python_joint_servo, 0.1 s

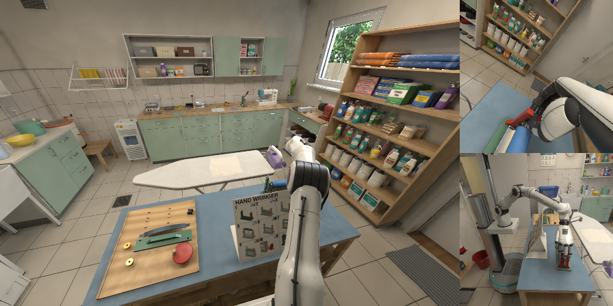R joints 31 49 61 -57 69 61, 666 -493 162, 0 1 -100, -7 -100 -1, 19, tips 22 47 177, 34 87 178, 9 87 177, -14 61 80, -31 60 73. Torso joints 587. Base. Camera 30 135 816, 83 -18 -53, -21 -98 0
arm.servo_j([0.545, 0.847, 1.058, -1.001, 1.196, 1.070])
arm.gripper.move(0.019)
arm.move_thumb(0.022, 0.047, 0.177)
arm.move_index(0.034, 0.087, 0.178)
arm.move_middle(0.009, 0.087, 0.177)
arm.move_ring(-0.014, 0.061, 0.080)
arm.move_little(-0.031, 0.060, 0.073)
torso.move(0.587)
base.move(0.000, 0.000, 0.000)

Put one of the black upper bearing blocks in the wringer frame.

arm.gripper.move(0.020)
arm.move_thumb(0.022, 0.046, 0.177)
arm.move_index(0.034, 0.088, 0.178)
arm.move_middle(0.009, 0.088, 0.178)
arm.move_ring(-0.015, 0.061, 0.079)
